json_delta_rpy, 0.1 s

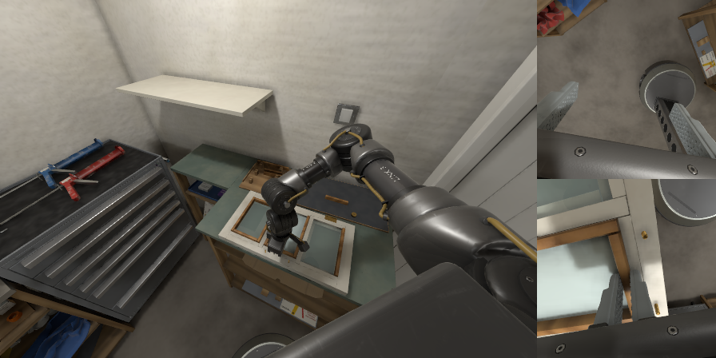R 400 -179 39, 4 -3 -100, -71 71 -4, 11. L 370 510 358, 0 0 -100, 0 -100 0, 110. Base. Head -21 43. Camera 124 -29 682, 69 -26 -68, -36 -93 0

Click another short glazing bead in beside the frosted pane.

{"right": {"grip": 0.00}}
